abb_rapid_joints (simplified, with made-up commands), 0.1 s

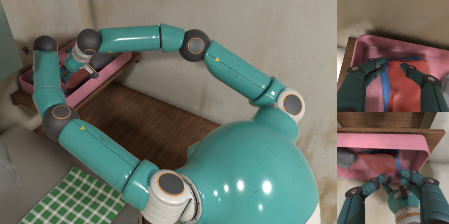R joints 145 10 -115 43 -63 60 130, 649 152 1152, 63 8 -77, -30 94 -14, 32, tips 0 -25 145, 12 24 147, -12 24 146. L joints 115 46 -79 47 -93 65 -39, 775 195 1092, 58 -7 -81, 29 -92 28, 33, tips 0 25 146, 12 -24 147, -12 -24 147. Torso joints 444. Base. Camera -268 532 1848, 54 -50 -68, -67 -74 2
T_ROB_R: MoveAbsJ [145.4,9.8,-115.4,43.2,-62.9,60.4,129.8], v10, fine, tool0;
T_ROB_R: g_MoveTo 32.4;
T_ROB_R: Set_thumb [0.0,-25.4,145.3];
T_ROB_R: Set_index [11.5,24.3,146.5];
T_ROB_R: Set_middle [-11.5,23.9,146.5];
T_ROB_L: MoveAbsJ [114.6,45.6,-79.0,47.4,-93.0,65.1,-38.5], v10, fine, tool0;
T_ROB_L: g_MoveTo 32.6;
T_ROB_L: Set_thumb [0.0,25.4,145.8];
T_ROB_L: Set_index [11.5,-24.4,146.7];
T_ROB_L: Set_middle [-11.5,-24.2,146.5];
Set_torso [444.3];
Set_base [0.0,0.0,0.0];

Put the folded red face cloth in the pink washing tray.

T_ROB_R: MoveAbsJ [145.7,13.8,-112.0,44.8,-59.0,63.2,127.8], v200, fine, tool0;
T_ROB_R: g_MoveTo 32.5;
T_ROB_R: Set_thumb [0.0,-25.5,145.2];
T_ROB_R: Set_index [11.5,24.4,146.2];
T_ROB_R: Set_middle [-11.5,24.9,146.2];
T_ROB_L: MoveAbsJ [114.3,45.9,-79.6,48.8,-94.2,63.9,-36.6], v60, fine, tool0;
T_ROB_L: g_MoveTo 33.0;
T_ROB_L: Set_thumb [0.0,25.5,145.8];
T_ROB_L: Set_index [11.5,-24.2,146.7];
T_ROB_L: Set_middle [-11.5,-24.3,146.5];
Set_base [-0.1,0.0,0.0];
